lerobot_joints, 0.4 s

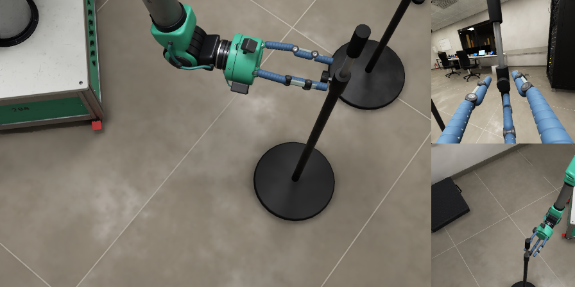R joints -54 53 43 66 -16 -73 149, 546 829 834, 37 93 0, 75 -30 59, 58. Torso joints 166. Camera 1028 560 1959, -31 3 -95, 12 99 -1
{"j1.pos": -53.6, "j2.pos": 52.8, "j3.pos": 43.4, "j4.pos": 66.0, "j5.pos": -15.5, "j6.pos": -72.6, "j7.pos": 148.8, "grip.pos": 45, "t1.pos": 165.5}

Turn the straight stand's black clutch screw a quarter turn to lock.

{"j1.pos": -53.3, "j2.pos": 51.6, "j3.pos": 44.4, "j4.pos": 67.5, "j5.pos": -15.9, "j6.pos": -73.9, "j7.pos": 148.5, "grip.pos": 74, "t1.pos": 165.6}
